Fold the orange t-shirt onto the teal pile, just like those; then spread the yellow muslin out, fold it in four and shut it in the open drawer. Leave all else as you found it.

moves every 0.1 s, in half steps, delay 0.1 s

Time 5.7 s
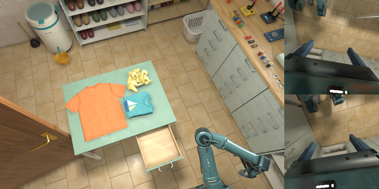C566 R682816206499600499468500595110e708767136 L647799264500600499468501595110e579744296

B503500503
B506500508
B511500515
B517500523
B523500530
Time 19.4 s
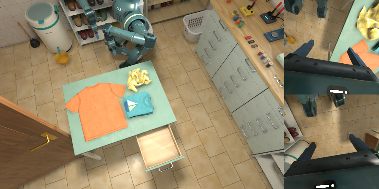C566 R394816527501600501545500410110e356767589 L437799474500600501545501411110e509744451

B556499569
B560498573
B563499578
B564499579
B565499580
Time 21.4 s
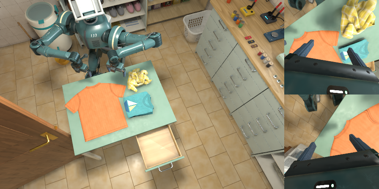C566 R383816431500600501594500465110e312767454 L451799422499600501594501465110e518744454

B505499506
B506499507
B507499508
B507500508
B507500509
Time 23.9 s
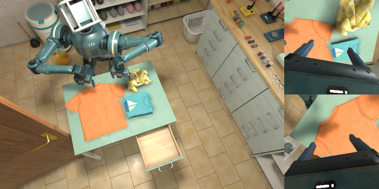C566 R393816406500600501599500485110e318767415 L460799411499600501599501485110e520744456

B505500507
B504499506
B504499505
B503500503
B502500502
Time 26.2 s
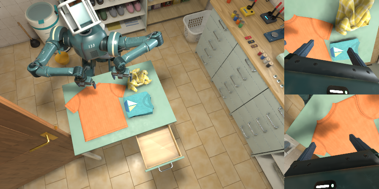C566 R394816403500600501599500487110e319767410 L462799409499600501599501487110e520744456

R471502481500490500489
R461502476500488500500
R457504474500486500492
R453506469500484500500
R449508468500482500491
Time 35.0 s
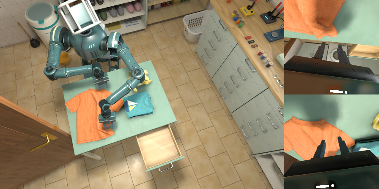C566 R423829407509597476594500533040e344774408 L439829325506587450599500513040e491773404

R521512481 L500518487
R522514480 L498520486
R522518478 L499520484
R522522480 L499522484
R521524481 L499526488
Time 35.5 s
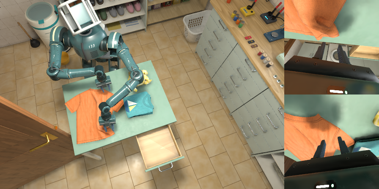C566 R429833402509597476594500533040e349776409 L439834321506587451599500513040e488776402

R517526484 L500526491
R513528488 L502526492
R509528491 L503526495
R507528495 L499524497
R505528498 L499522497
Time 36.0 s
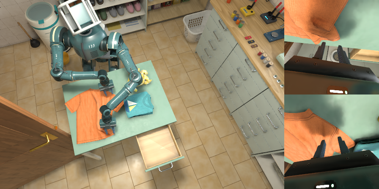C566 R432840398509597476594500533040e353780409 L439841319506587451599500513040e486779401

R502526496 L501522498
R501522498 L500518500
R500514500 L500510500
hold
hold
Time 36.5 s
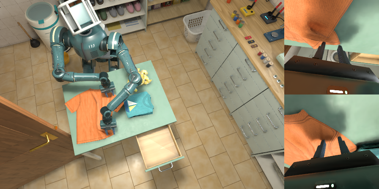C566 R433846398509597476594499533040e353782409 L439845319506587450599500513040e486781401

hold
R500502500 L500502500
R500506500 L500506500
hold
hold
hold
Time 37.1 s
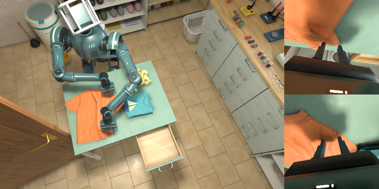C566 R433847398509597476594499533040e353783409 L439846319506587450599500513040e486781401

R500504500 L500504500
R500506500 L500506500
hold
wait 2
R501504498 L500504500
R501506498 L500506500
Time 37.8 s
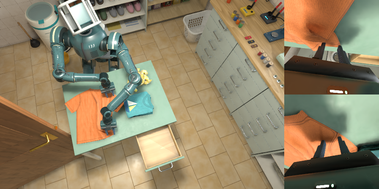C566 R433847398509597476594499533040e353783410 L439847319506587450599500513040e485782401

R500506500 L500506500
hold
hold
hold
R500504500 L500504500
R500506500 L500506500
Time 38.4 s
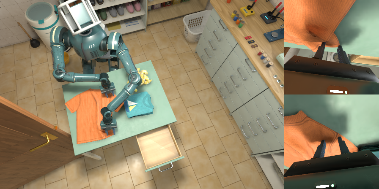C566 R433848398509597476594499533040e354784410 L439848319506587450599500513040e485782401

R500506500
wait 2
R500506500500500500493 L500506500500500500493
hold
R500506500502500501492
hold
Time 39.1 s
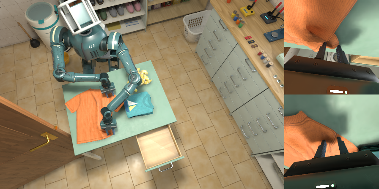C566 R433848398509596475594500533033e354784410 L439848319506586450599501513033e485782401

R500506500500500500497 L503506499501500498496
hold
hold
hold
R500506500502500501493 L503506499502500501494
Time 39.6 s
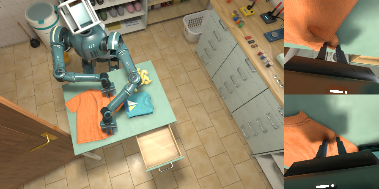C566 R433848398509596475594500533030e354784410 L439848319506586450599500513029e485782401

hold
hold
L502506501501500498500
R500506500500500500496 L502506501501500498495
hold
hold
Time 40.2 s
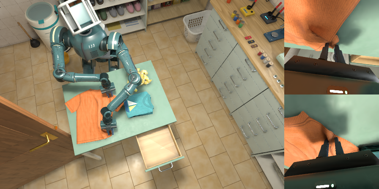C566 R433848398508597475594500533020e354784410 L439848319506586450599500513019e485782401

hold
R500504500500500500493 L503506499500500500494
hold
hold
hold
R500504500503500499494 L502506501503500499493
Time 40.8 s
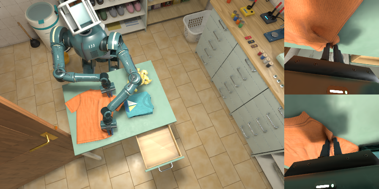C566 R433848398508596475594500533013e354784410 L439848319506586450599501512013e485782401

R500504500502500501494 L502506501503500499493
R500504500500500500500
hold
hold
hold
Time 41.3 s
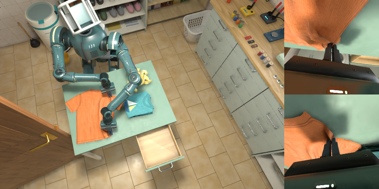C566 R433848398509597475594500533005e354784410 L439848319506587450599500512005e485782401

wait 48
R499498502 L502498501
R498490504 L504488502
R498482504 L504480502
R497480505 L504476502
R495480509 L505476503
R495478511 L506474505
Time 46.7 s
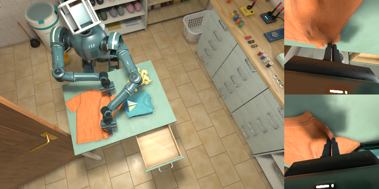C566 R432845399509597475594500533005e353781409 L440844320506587451599500512005e487780401

R495478511e494498499 L506476505
R495480511e494500499 L508482506
R495484513e494496499 L510488507500498500500
R495488515e492492498 L513496509
R494492517 L515498510500496500500
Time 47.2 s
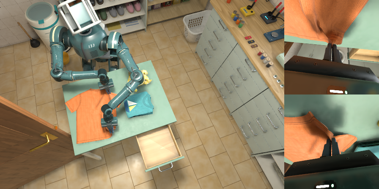C566 R431839402509597476594500533005e351780409 L442839321507587451599500513005e490778403

R494494521 L518500514500494500500
R493494523 L520498517500494500500
R493496528 L526502520500494500500
R492498529 L526502520500494500500
R492498529 L527500522500492500500
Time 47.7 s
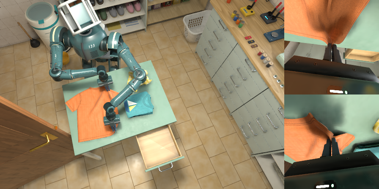C566 R429838408509597475594500533005e350779409 L448839326509587451598500518005e496778406

R492498529 L527500522500492500500
R494500530 L527500522500494500500
R494500529 L525502522500494500500
R495500524 L522502518500494500500
R496502521 L520502514e516494513
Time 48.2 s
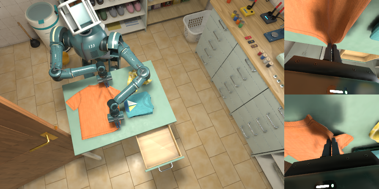C566 R427838416508597475594500533005e350778409 L455839331512587451597500524005e501777411

R497506519 L518504514501498498500e512492511
R499512515 L516508513
R500516513 L514512512
R500518513 L513514509
R501518512 L512516508
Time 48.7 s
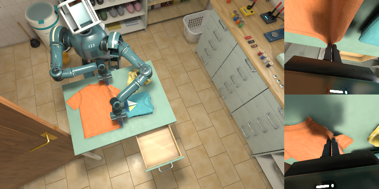C566 R426840420508597475594500533005e351780409 L459841335513587452597500526005e505777414

R500518509 L509516509
R501516507 L510514507
hold
hold
R500500500
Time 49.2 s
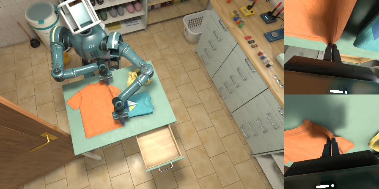C566 R426844422508597475594500533005e352781409 L461844337513587452597500526005e506778415

hold
hold
hold
L500500500
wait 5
R500508500506492501500
R502516501510484503510
R505518503509480505500
R511514505505482503525
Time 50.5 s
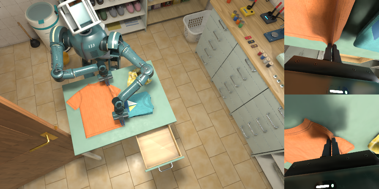C566 R427846422509598481592500540009e351783409 L461844337513587452597500526005e506778415

R513510505504490502500
R515504505502496501518
R517500506
R513496505
R509486500
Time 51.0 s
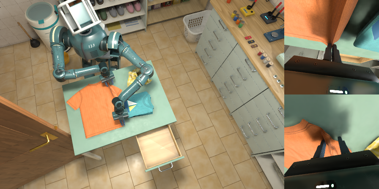C566 R431847424509598483589500546041e355783410 L461844337513587452597500526005e506778415

R504474496e498496499
R505464489496496498500
R507462486493490496500
R511460483491486495500
R514462480489484495500
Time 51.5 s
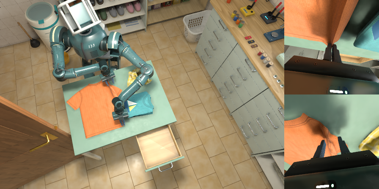C566 R432839422512597481586500550041e354779410 L461844337513587452597500526005e506778415

R520474479488482492500
R522488478488482489500
R523494476488482489500
R526494480488482489500
R527496482488482489500
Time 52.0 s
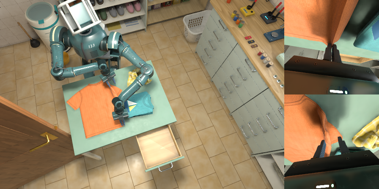C566 R438834416524593473577499564041e353777409 L461844337513587452597500526005e506778415

R526498484488484489500
R525498486488486492500
R521500490492490494500
R512500495
hold
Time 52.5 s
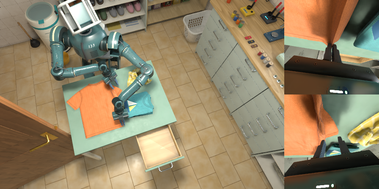C566 R445834412534588468568500573041e354777409 L461844337513587452597500526005e506778415

hold
hold
R510506498500498500497
R519512494500498500495
R524518492500500500500
R524522492
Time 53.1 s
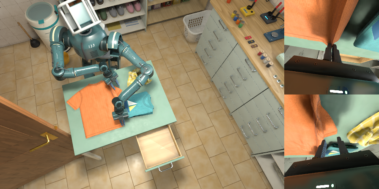C566 R447836411535588469567500574036e356778410 L461844337513587452597500526005e506778415

R522526491
R520530492500500500497
R514530494
R511530496
R506528496
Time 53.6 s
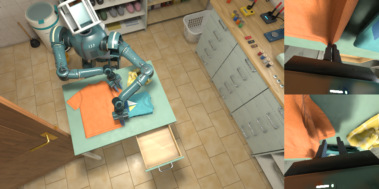C566 R452843410535588469568500574033e361783411 L461844337513587452597500526005e506778415

R504524497
R502518501
R502512501
R500506500
R500506500
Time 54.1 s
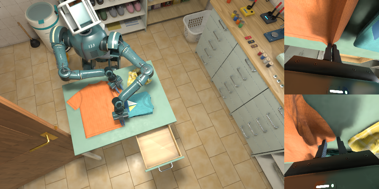C566 R453848409535588468568500574033e362785412 L461844337513587452597500526005e506778415

hold
hold
R498506499500500500493
hold
R500506500
hold
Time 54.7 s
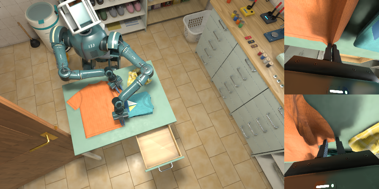C566 R453848409535588467568500574026e362784412 L461844337513587452597500526005e506778415

R502506501502500501496
hold
R499506502503500499494
hold
hold
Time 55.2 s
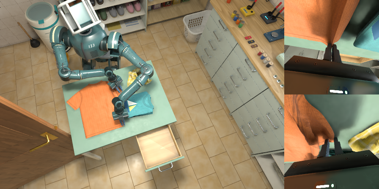C566 R453848409535588468568500574017e362785412 L461844337513587452597500526005e506778415

hold
R499506502502500501496
hold
R502506501502500501493
R500506500502500501494
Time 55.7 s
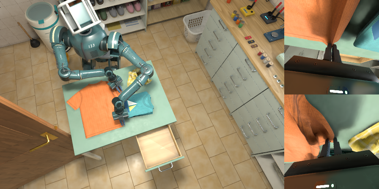C566 R453848409535588468568500574006e362784412 L461844337513587452597500526005e506778415

R499506502
R499506502500500500495
hold
hold
hold
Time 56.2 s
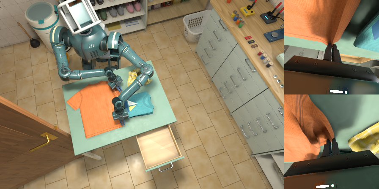C566 R453848409535588468567500574005e362784412 L461844337513587452597500526005e506778415

hold
hold
R498506499
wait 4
R503500504500498500500 L498498499
R505494507499496497500e500504500
R508486511497492496500e500504500 L498496499
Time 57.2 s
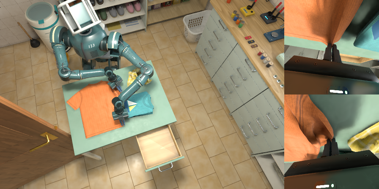C566 R454847410536587468566500575003e362785412 L461844337513587452597500526005e506778415

R509480513496492496500e498496499 L498496499501500498500
R509476513496490496500 L496496498
R509474513496490494500 L496498498502500496500
R508470511496490494500 L498498499502498496500
R506468510496494496500 L498498499500498496500
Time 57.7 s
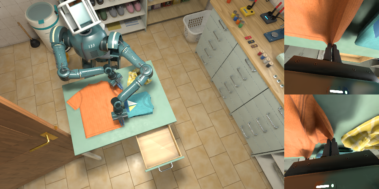C566 R456841413543584468559500580003e361782411 L460843336515587453596497526005e505777414

R505464512497496496500 L496498500500500496500
R505460512497498496500 L496498500503502495500
R504460509497500496500 L496498498503500495500
R501460507499502497500 L496498498503500495500
R492462503502504501500 L496498498
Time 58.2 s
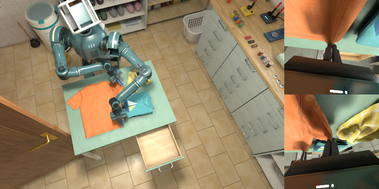C566 R457831416546582467559500581003e361777411 L459842336519587454596492526005e502777412

R481462497504506504500 L496498498500500496500
R472466493505508507500 L496500498501500494500
R465468489504508506500 L495500497503500495500
R463474488504506504500 L496498500503500495500
R462478487506508505500 L496498500
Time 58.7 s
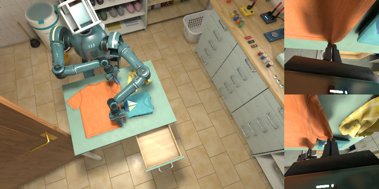C566 R450821414540585467564500577003e355772410 L458842336523586456596487526005e500776410

R463484488506508505500e478498495 L496498498500500496500
R465488489504508504500 L496500498501500494500
R466490487503510504500 L496500498503500495500
R466490487503510504500 L498500499502500496500
R468492488504508504500 L498500499502500496500
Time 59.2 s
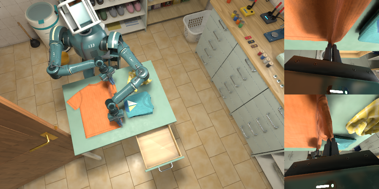C566 R440818411534588467570499571003e349770409 L457841335527586457595483526005e498776408

R470494489504508504500 L496500498502500496500
R470494489503508504500
R471496490503506504500 L498500499500500496500
R473498491503506504500
R477500493 L498500499501500498500
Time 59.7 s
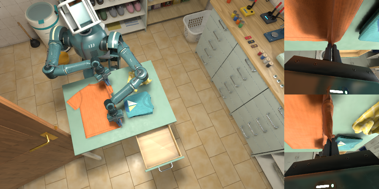C566 R432817408529590468574500567003e343769408 L457842335530585457595480525005e496776407

R487500495502502501500
hold
hold
hold
hold
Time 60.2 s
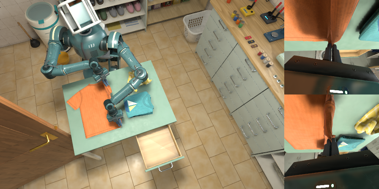C566 R431817407528591469575500566003e341769408 L457841335530585458595479525005e496776406

R490500497501502498500 L497500501501500498500
R480502495502504496500 L496500500503500495500
R473504491504504493500 L495500497502500492500
R471506490505504494500 L493500496502500492500
R470508489505506494500 L493500496503500495500
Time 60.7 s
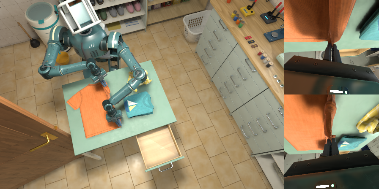C566 R425817405531590470577495564003e334771408 L456841335534585459593475525005e493776405

R468510488506506492500 L494500499504500493500
R466512487505506491500 L494502499503500490500
R463512488505506491500 L492502498503500490500
R463516488506508492500 L493502496503500490500
R464518486507508490500 L493502496503500490500
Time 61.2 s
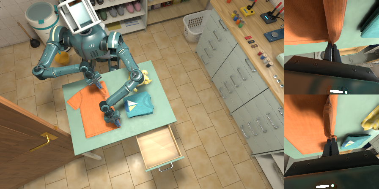C566 R416820402536589473580486559003e321776409 L454842334541583461591467524005e488776402

R464520486510506489500 L492504498503500490500
R463522488510506489500 L492504498505500491500
R463528488510506489500 L493502496505500489500
R465532489510506489500 L495502497504500488500
R468532488508506488500 L494502499503500490500
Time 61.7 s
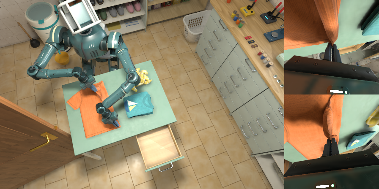C566 R407827399544587478581472552003e307784414 L452842333548580464587457523005e481776399

R471534490508506488500 L494504499503500490500
R473534491510504489500 L495504497503500490500
R477534493507504490500 L495504497503500490500
R481532493505502491500 L496504498503500490500
R483532494505500491500 L496504500505500491500
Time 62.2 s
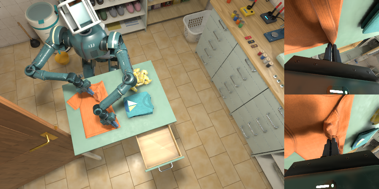C566 R400836397552584482579461547003e298792421 L450843333556576466583449521005e475777396

R485530495505500491500 L496504498504500493500
R488528496502502492500 L496504498501500494500
R490526497501500494500 L496504498501500494500
R492524498503500495500 L496504500503500495500
hold
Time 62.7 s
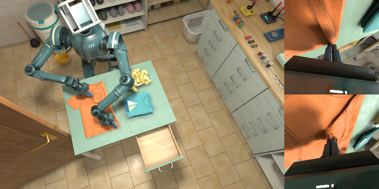C566 R397844396557580484576454545003e293797425 L449844332560573468580443520005e471778395

R498504499
hold
R500500500
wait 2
R505498503500500500510 L506496501500500500508
R511494505500500500523 L511492501500500500521
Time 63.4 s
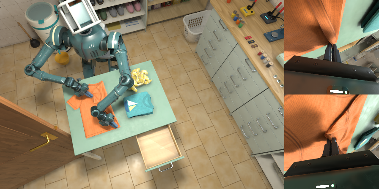C566 R397844396558580485576454545010e293798426 L450844333560573468580443520006e471778395

R512492506 L513490502
R510492507 L510492503
R496492503 L496490503
R483488498 L482486500
R474486494 L472484497
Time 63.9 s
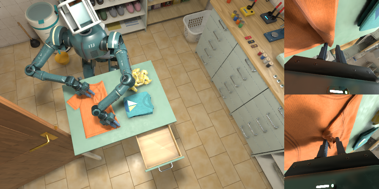C566 R397842397557580484577454545026e293796425 L450841333560573468580443520026e472776395

R470486494 L469484495499500502500
R468486493502504505500 L467484494496500507500
R466486492503506513500 L462484494495500513503
R467484490504508515500 L461484494494500517500
R465484489503508517503 L458484494494500517500
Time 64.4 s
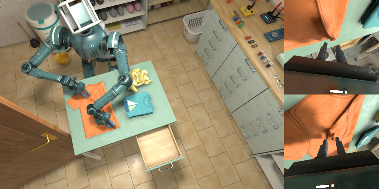C566 R389838394551584484581459541026e289792427 L440837331554577466584451522029e469775395

R463484488504508518500 L456484494495500520500
R463484488504508518500 L454484493495500520500
R463486488504510518500 L454486490493500519500
R462488490504510518500 L454490490492500521500
R461490489504508518500 L454494488493500519500
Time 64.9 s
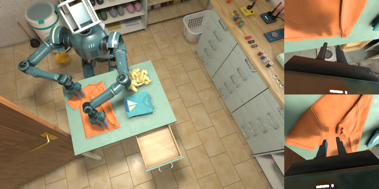C566 R379834391535592483590472533029e289785426 L428833329540583461591468525029e467774394

R459494488504508518500 L454498485493502519500
R456498489503510517500 L451500482491504518500
R458500490504512515500 L453500483490504515500
R458502490504512515500 L454500484491504513500
R458502490504512515500 L454500484491506513500
